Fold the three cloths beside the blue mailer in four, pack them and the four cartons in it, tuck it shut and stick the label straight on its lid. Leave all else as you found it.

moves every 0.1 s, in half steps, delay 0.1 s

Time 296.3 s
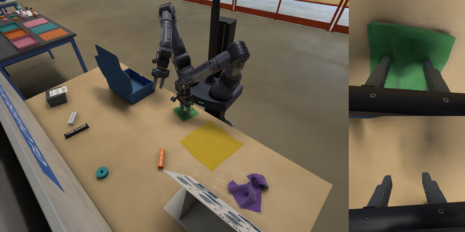C545 R461690505470590470564543564049e483601593 L505716475500600501444499583054e570615467

L500504500
L501498502
hold
hold
hold
hold
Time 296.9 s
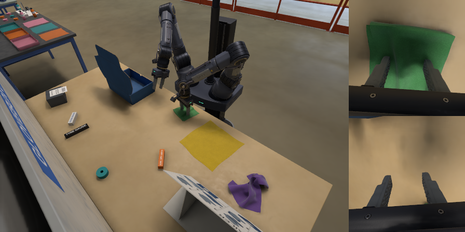C545 R461690505470590470564543564049e483601593 L505717475500600500444499583054e570615467

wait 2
L502500499499498498500
hold
L503500501
L504502505
L507502508501498502500
L512502511501494502500
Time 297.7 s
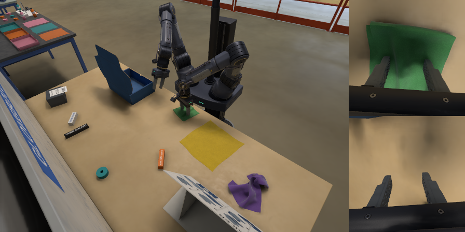C545 R461690505470590470564543564049e483601593 L505717476500600500443500582054e570615467

L515502514500492500500
L516502516499492498500
L516502516500492500500
L518502517500492500500
L518502517502492499500
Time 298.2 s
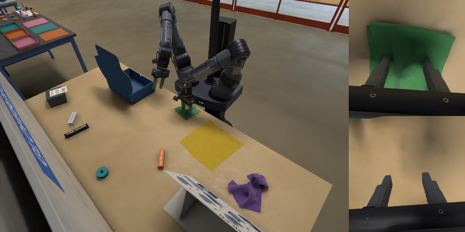C545 R461690505470590470564543564049e483601593 L508717479500600500438500578054e571613469

L516502518502492499500
L516502516500492500500
L518502517500492500500
L518502517500492500500
L515502514500494500500
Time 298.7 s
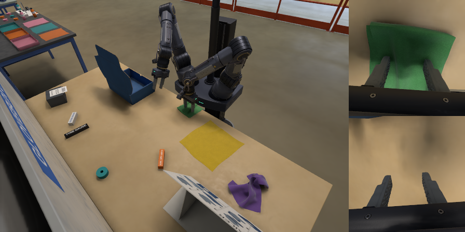C545 R461690505470590470564543564049e483601593 L512717483500600500432500573054e574611472

L512502511502496499500
L509502508502496499500
L506502506
hold
hold
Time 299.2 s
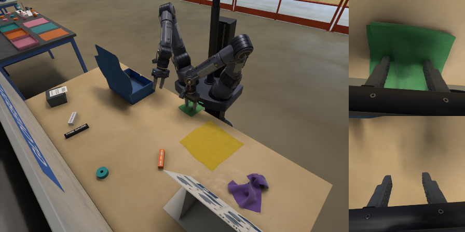C545 R461690505470590470564543564049e483601593 L514717485500600500429500571054e575610473

hold
L503502503
L506502506500498500500
L509500510500496500500
L509502510500496500500
L510502511500496500500
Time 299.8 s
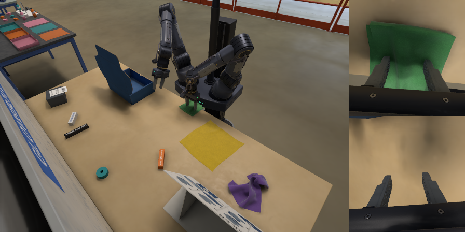C545 R461690505470590470564543564049e483601593 L515717486500600500428500569054e575610474

L510500511500496500500
L509502510502496499500
L509502508
L506502506500498500500
hold
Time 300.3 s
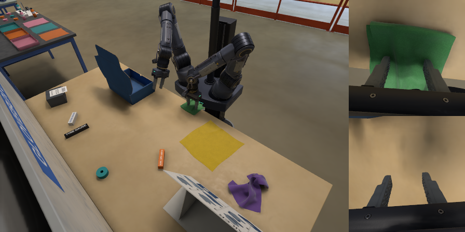C545 R461690505470590470564543564049e483601593 L517717488500600500426500567054e576609475

hold
hold
L503488501
L503472501500500500497
L502456499500502500496
L501444496
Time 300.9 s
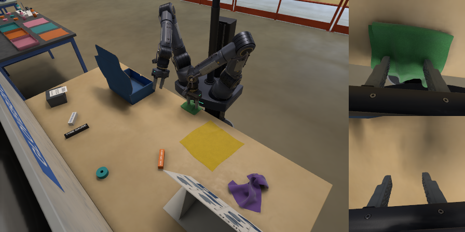C545 R461690505470590470564543564049e483601593 L518714488500600500426500567054e579608477

L500438487500504500500
L498440480
L498442469500504500500
L498444463500506500500
L500458466500504500497
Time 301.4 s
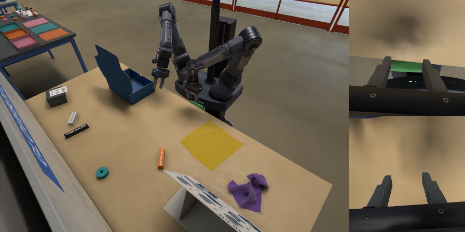C545 R461690505470590470564543564049e483601593 L517697482500600500428500570050e589605483

L500472475500502500500
L499484485500502500497
hold
L501500502
hold
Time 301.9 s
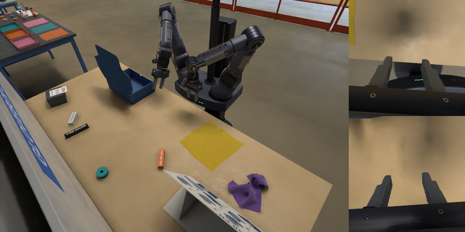C545 R461690505470590470564543564049e483601593 L517692477500600500430500571047e589605483

hold
hold
hold
hold
hold
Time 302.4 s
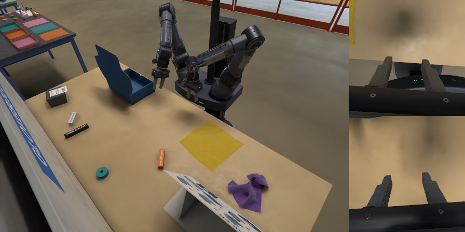C545 R461690505470590470564543564049e483601593 L517692477500600500430500571047e589605483

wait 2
B499503500
B495510500
B490520500
B486528500
B482537500
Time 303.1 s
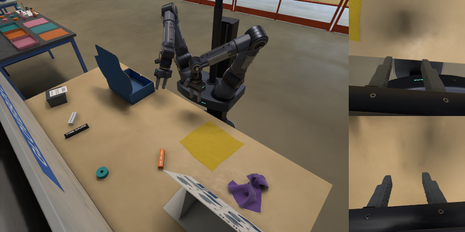C545 R467690504470591470565543563049e487601592 L523692476500600500430500571047e594605482

B479544500
B476549500
B474553500
B472558500
B470561500
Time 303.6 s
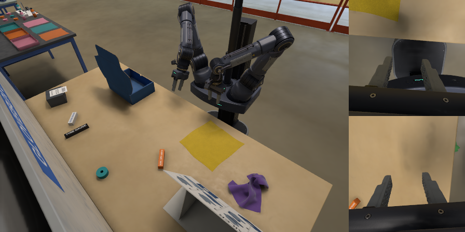C545 R495690497470591470564543564049e514601585 L551692469500600500430500571047e621605476

B470560500
B471559500
B472557500
B474552501
B476549500
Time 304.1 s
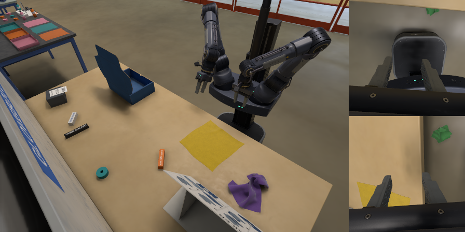C545 R531690489470590470564543564049e549601577 L586692461500600500430500571047e656605468

B479543500
B484534500
B488526500
B492517500
B496507500
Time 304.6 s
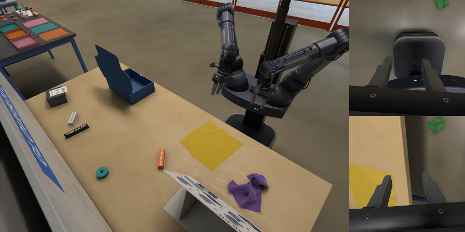C545 R553690483470590470564543564049e574601571 L608692455500600500430500571047e681605461

hold
hold
hold
hold
hold
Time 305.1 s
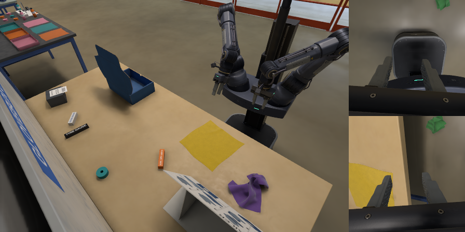C545 R553690483470590470564543564049e574601571 L608692455500600500430500571047e681605461

R501504502 L501504502
R501510502e500512500 L501510502e500512500
R501518502e499522503 L501518502e501522502
R501524502e499530503 L501524502e503528501
R501528502e500532500 L501530502e502532499
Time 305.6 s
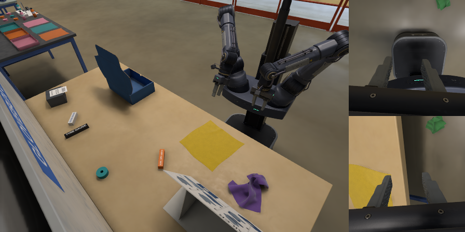C545 R552694483470590470564543564049e574605571 L608696455500600500430500571047e681609461

R503536501e500538500 L503536501e500538500
R503542501e499540498 L503542501e500540500
R501548502e503540495 L501548502e497542499
R501546502e503540495 L501546502e497542497
R503544501e499542498 L503544501e499542498
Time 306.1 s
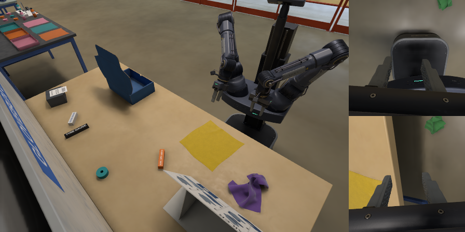C545 R552706483470590470564543564049e575616570 L608708455500600500430500571047e681620461

R501542502e499542498 L503542501e500542500
R501540502e500540500 L501540502e500540500
R503540501e500540500 L501540502e500540500
R501538502e501540502 L503536501e501540502
R501538502e501540502 L503536501e501540502
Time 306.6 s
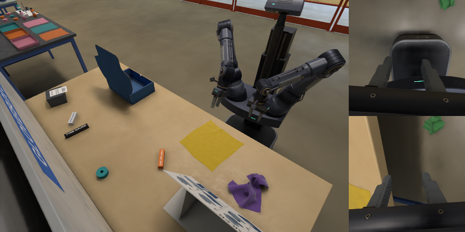C545 R553717483470590470564543564049e575625569 L608718455500600500430500571047e680629461

R503540501e500542500 L501542502e500542500
R503540501e500542500 L500542500e500542500
R501540502e500542500 L501540502e500542500
R501538502e498542501 L501538502e502542499
R501538502e498542501 L501538502e500542500
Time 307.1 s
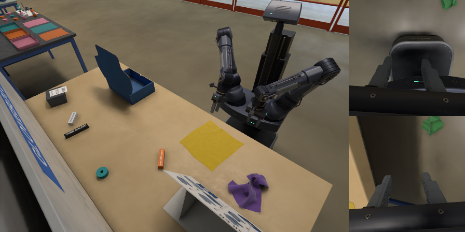C545 R553729483470591470564543564049e575638570 L608731455500600500430500571047e681643461

R501540502e500540500 L503540501e500540500
R501542502e501540497 L503542501e500540500
R502538499e500540500 L500538500e500540500
R502538499e500542500 L500538500e500542500
R501540502e500542500 L501540502e500542500
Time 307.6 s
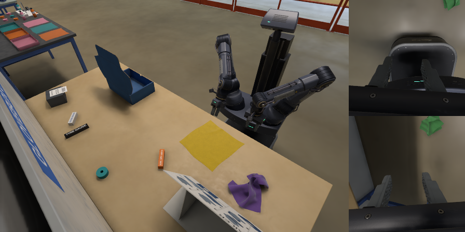C545 R553740483470590470564543564049e575649569 L608742455500600500430500571047e681654461

R501540502e500542500 L501540502e500540500
R501540502e500542500 L501540502e501540502
R501540502e500542500 L503542501e500542500
R501540502e500542500 L503540501e502542499
R503536501e501542502 L501536502e501540502
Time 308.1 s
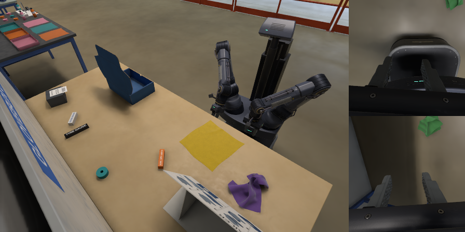C545 R552752483470590470564543564049e575661570 L608753455500600500430500571047e681665461

R503538501e500542500 L500538500e501540502
R500540500e500542500 L500540500e500542500
R500540500e500542500 L501540502e500542500
R501542502e500542500 L501542502e499544498
R501540502e500540500 L501540502e500542500
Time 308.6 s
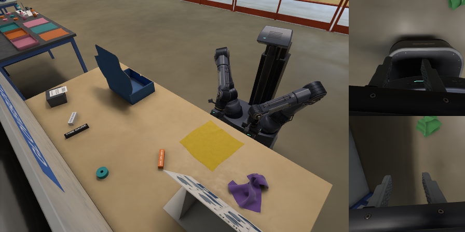C545 R553763483470590470564543564049e575672570 L608765455500600500430500571047e681677461

R501540502e500540500 L503540501e500540500
R503536501e498540501 L503536501e503538501
R503540501e500540500 L500540500e500540500
R500542500e500542500 L500542500e500542500
R500538500e500542500 L501538502e500542500
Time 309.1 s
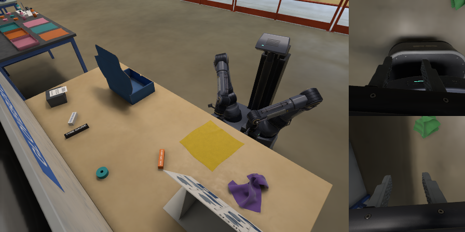C545 R553775483470590470564543564049e575684570 L608776455500600500430500571047e681688461

R501538502e501542502 L501538502e502540499
R501536502e499542503 L500536500e501540502
R501530502e497542505 L502532499e503540503
R500524500e500536506 L501524502e505534503
R502518499e501524502 L501518502e503524501
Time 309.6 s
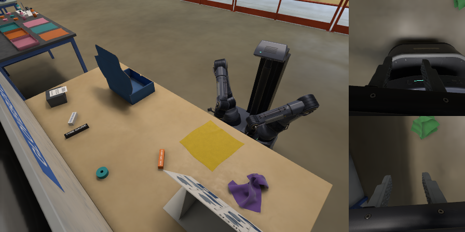C545 R553784484470591470564543564049e574695571 L608785455500600500430500571047e681699461

R500510500e500512500 L500510500e500512500
R501504502
hold
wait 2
R501502502500498500500
R499502504502496499500
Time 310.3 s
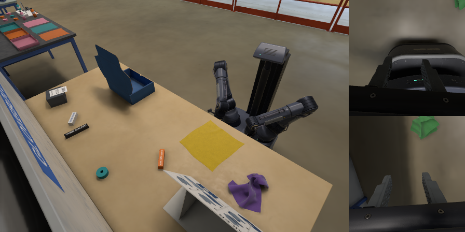C545 R553785484470590470564543564049e574696571 L608787455500600500430500571047e681700461

R498506507504494499500
R497510509504490501500
R496514512506486500500
R494516515508482499500
R493522517510478499500
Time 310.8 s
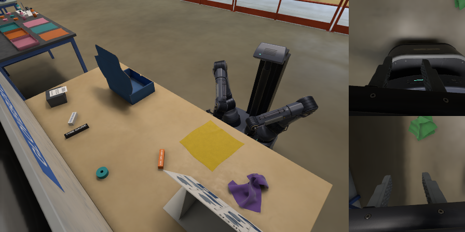C545 R552787485473592471559540570049e574696571 L608787455500600500430500571047e681700461

R494528519510474499500
R492534520512472498500
R490538520514470498500
R490542520514468498500
R490544520515468499497
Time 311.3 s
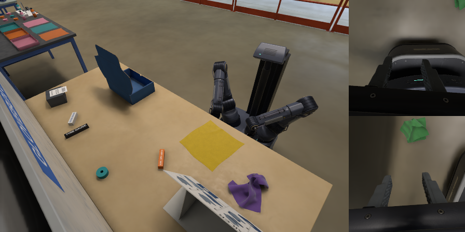C545 R549796490481595476540530587049e574696568 L608787455500600500430500571047e681700461

R489544518515470499497
R490546516514468498500
R490548516514468498500
R490548516515468499500
R492550513513468500500
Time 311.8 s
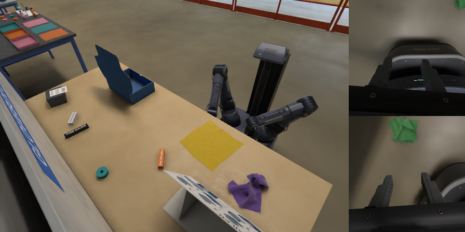C545 R546809495489598484513517598046e571696557 L608787455500600500430500571047e681700461

R491552511512468498500
R489558510510466497500
R488560508509466495500
R487562506507468496500
R487566506508466498500
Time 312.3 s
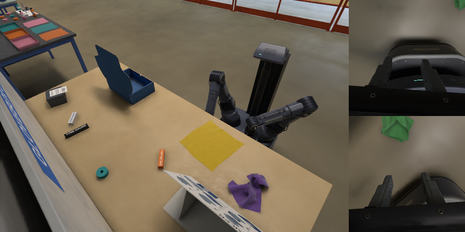C545 R543826498496600493478506597046e561703539 L608787455500600500430500571047e681700462

R489568504508466498500
R489570499508468498500
R491570497506470498500
R490572495506472498500
R486570490502476499500
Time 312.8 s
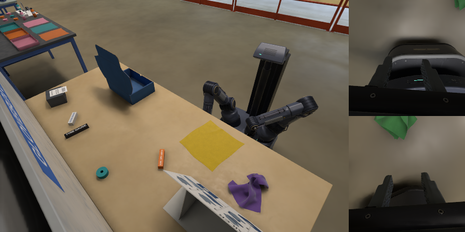C545 R540846498500600499450500587046e549716523 L608787455500600500430500571047e681700462

R484570482500478500500
R480574477500478500500
R477574474500480500500
R476570472498482501500
R476566470498482501500
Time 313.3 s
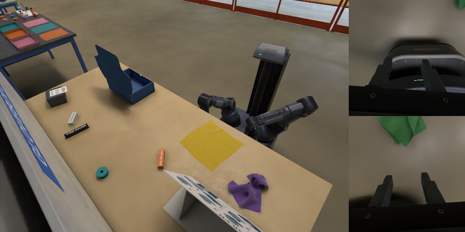C545 R535864493500600501435500576046e541730514 L608787455500600500430500571047e681700462

R477556474500484500500
R480548477500488500500
R483538480499490503500
R486528483499492503500
R490520489500494500500
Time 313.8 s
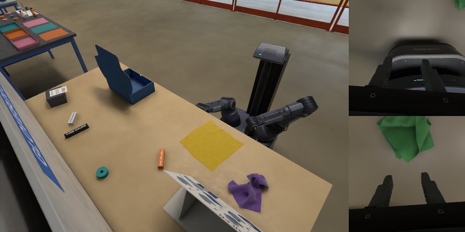C545 R529880486500600500425500566046e536746508 L608787455500600500430500571047e681700462

R496512493
R499504498
hold
hold
R491502492498498501500
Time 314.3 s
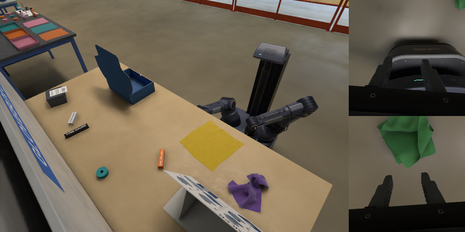C545 R528883485500600500423500564046e534749507 L608787455500600500430500571047e681700462

R482508483498494501495
R471518469500490500500
R460526456500488500490
R455534452500486500500
R458538455498486501492
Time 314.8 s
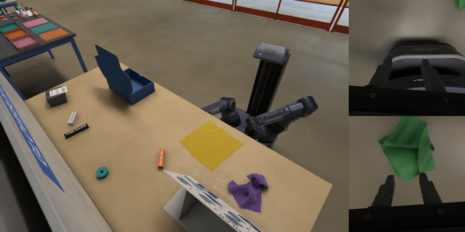C545 R520888477500600500418500558036e531756508 L608787455500600500430500571047e681700462

R459544459498486501500
R464548461499486503500
R469552464499488503500
R474554466498492501500
R476558472
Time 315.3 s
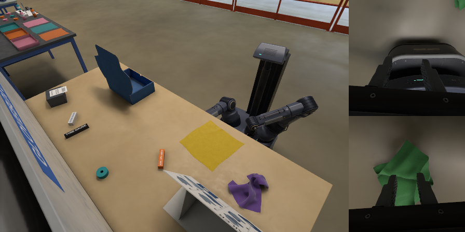C545 R510903465500600500412500547032e528780507 L608787455500600500430500571047e681700462

R482558476
R489546485
R493528492
R496512495
R499504498
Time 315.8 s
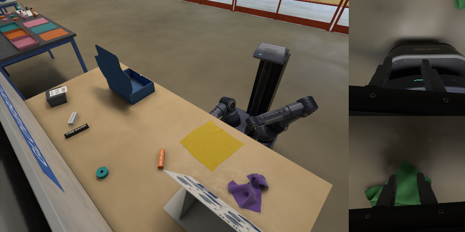C545 R507913462500600499411500546032e531794506 L608787455500600500430500571047e681700462

hold
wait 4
R499496498
hold
hold
hold
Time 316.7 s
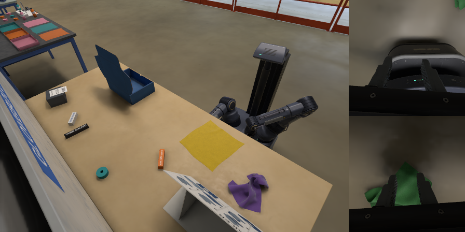C545 R507913461500600499411500546032e531795506 L608787455500600500430500571047e681700462

R503502501
R503506503502498499500
R504508505
R501508502
R500508500
R500506500
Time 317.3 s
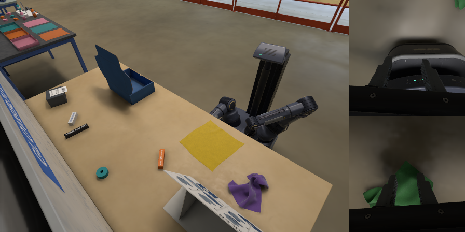C545 R507915462500600500411500546032e532797506 L608787455500600500430500571047e681700462

R501504502
R500504500
R500506500
R500506500500500500497
R500506500500500500508
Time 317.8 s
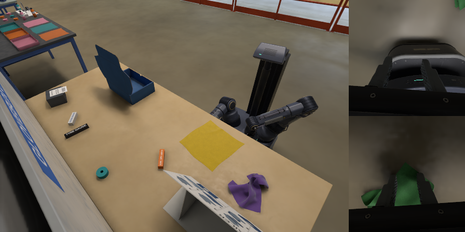C545 R507917462500600500411500546032e533799506 L608787455500600500430500571047e681700462

R500498500
hold
hold
hold
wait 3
R502502499
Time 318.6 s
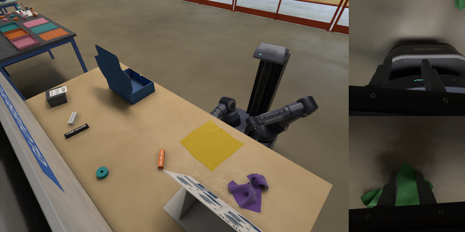C545 R507917462500600500411500546030e533799506 L608787455500600500430500571047e681700462

R502504499
R503506501
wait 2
R503506501500500500497
hold
R503504501500500500500
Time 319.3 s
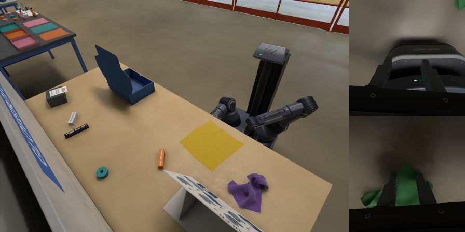C545 R507917462499600501411499546030e533800506 L608787455500600500430500571047e681700461

hold
R501506502500500500497
hold
hold
R501504502
hold
hold
R503506501500500500496
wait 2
R501504504
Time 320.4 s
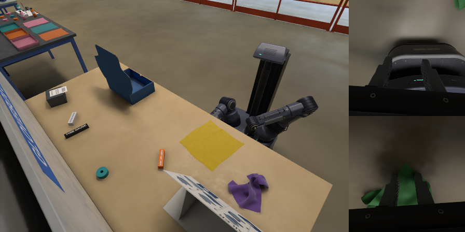C545 R507917462500600501411499546025e533800506 L608787455500600500430500571047e681700462

hold
R501506502
hold
hold
R503506503498500501496
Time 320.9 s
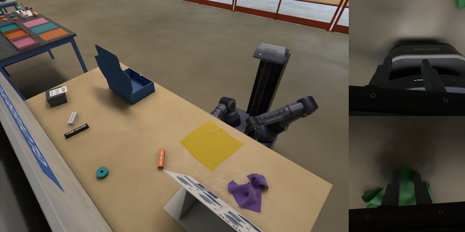C545 R507917462500600501411499546022e533800506 L608787455500600500430500571047e681700462

hold
hold
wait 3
R503504503502500499496
hold
R503506503500500500500
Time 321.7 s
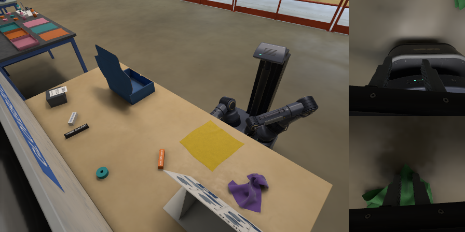C545 R507917462499600501411499546018e533799506 L608787455500600500430500571047e681700462

hold
hold
hold
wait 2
R501506504500500500495
hold
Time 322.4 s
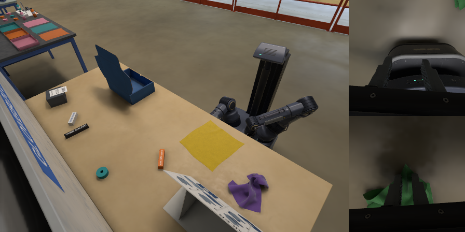C545 R507917462499600500411499546015e533799506 L608787455500600500430500571047e681700462

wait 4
R503506503500500500497
hold
R503504503500500500506
hold
R501506504
